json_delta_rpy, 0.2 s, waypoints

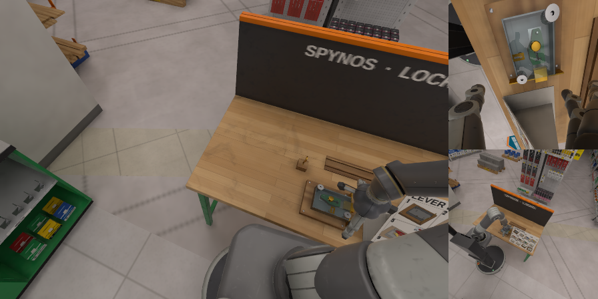R 357 -219 959, 2 -16 -99, 94 -34 7, 152, tips 0 -90 177, 30 122 159, 0 90 178, -30 123 159. Base. Head 17 58. Camera 6 177 1735, 51 16 -84, 29 -96 0

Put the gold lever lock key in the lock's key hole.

{"arm": {"position": {"x": 5.3, "y": 5.0, "z": 9.4}, "rotation": {"roll": -0.1, "pitch": 0.2, "yaw": 0.1}, "grip": 0.87, "thumb": {"thumb_x": 0.0, "thumb_y": 11.0, "thumb_z": -0.8}, "index": {"index_x": 0.0, "index_y": 2.0, "index_z": -2.1}, "middle": {"middle_x": 0.0, "middle_y": -14.9, "middle_z": -0.2}, "ring": {"ring_x": 0.0, "ring_y": 1.7, "ring_z": -1.7}}}
